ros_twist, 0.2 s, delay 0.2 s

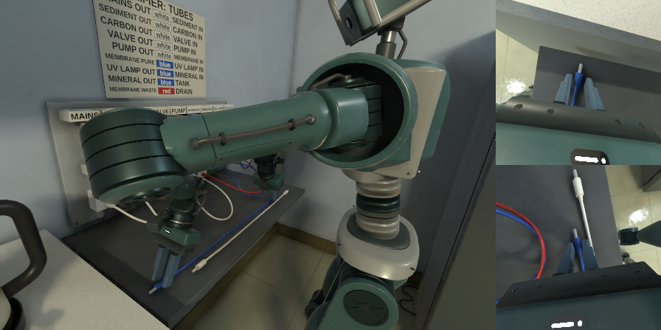R 347 -166 20, -1 -42 -91, -100 2 -1, 16. L 357 365 21, 0 42 -91, 100 -2 -1, 24. Base. Camera -9 631 427, 49 -82 -30, -85 -52 4

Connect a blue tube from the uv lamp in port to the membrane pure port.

right_twist: {linear: {x: 0.000, y: 0.000, z: -0.015}, angular: {x: 0.00, y: 0.00, z: 0.00}}
right_gripper: {position: 0.016}
left_twist: {linear: {x: 0.000, y: 0.001, z: -0.012}, angular: {x: 0.00, y: 0.00, z: 0.00}}
left_gripper: {position: 0.024}
cmd_vel: {linear: {x: 0.000, y: 0.000}, angular: {z: 0.00}}
